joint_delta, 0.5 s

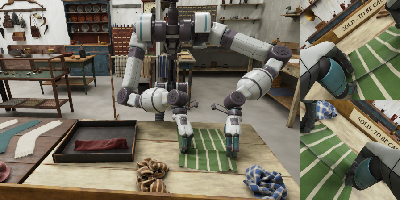R joints 40 12 -47 101 4 -79 40, 654 80 822, 2 0 -100, 98 18 2, 0, tips 17 47 154, 26 64 155, 5 63 155. L joints 67 63 -86 110 14 -44 74, 661 287 825, 17 -1 -98, -98 10 -17, 31, tips 21 -31 153, 30 -81 155, 6 -82 155. Torso joints 534. Base. Camera 1499 11 1402, -93 -11 -36, -11 99 -2

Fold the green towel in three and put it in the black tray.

R501500500498501501499500t507528490i503481492m501491495 L500498501495499502499498t501499502i500500500m500500500 B500500500
